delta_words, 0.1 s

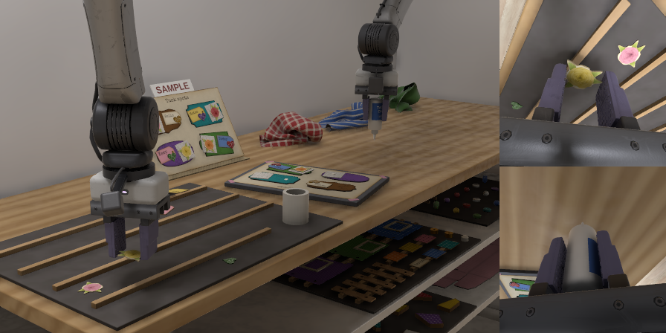R 293 332 1685, 0 100 0, 98 0 -22, 31. L -162 371 949, 0 100 0, -97 1 24, 35. Base. Camera 441, 0 26 97, 100 0 0

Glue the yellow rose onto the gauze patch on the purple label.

R away 1 tipaway 0 close 3 L right 38 up 11 away 65 ccw 2 close 3 B500500500
